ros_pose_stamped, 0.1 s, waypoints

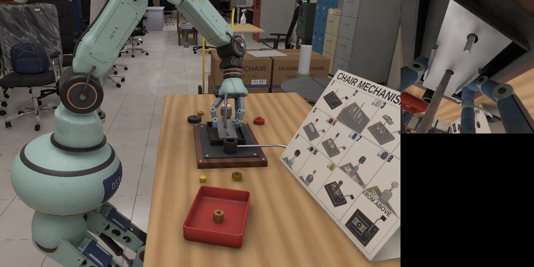R 411 128 902, 9 -41 -91, 98 22 0, 35, tips 0 -63 146, 4 5 146, -6 5 147. Base. Camera 454 -907 1304, -14 91 -39, 99 15 0
pose: {position: {x: 0.4112, y: 0.1282, z: 0.9016}, orientation: {x: 0.610, y: 0.762, z: -0.135, w: 0.170}}
gripper: {position: 0.0352}
thumb: {thumb_x: 0.0000, thumb_y: -0.0630, thumb_z: 0.1462}
index: {index_x: 0.0043, index_y: 0.0048, index_z: 0.1462}
middle: {middle_x: -0.0057, middle_y: 0.0047, middle_z: 0.1471}
base: {forward: 0.0000, left: 0.0000, turn_left: 0.000}

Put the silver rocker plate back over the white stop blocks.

pose: {position: {x: 0.4111, y: 0.1282, z: 0.8996}, orientation: {x: 0.609, y: 0.763, z: -0.135, w: 0.169}}
gripper: {position: 0.0399}
thumb: {thumb_x: 0.0000, thumb_y: -0.0660, thumb_z: 0.1472}
index: {index_x: 0.0073, index_y: 0.0038, index_z: 0.1462}
middle: {middle_x: -0.0087, middle_y: 0.0047, middle_z: 0.1471}
base: {forward: -0.0002, left: -0.0001, turn_left: 0.000}
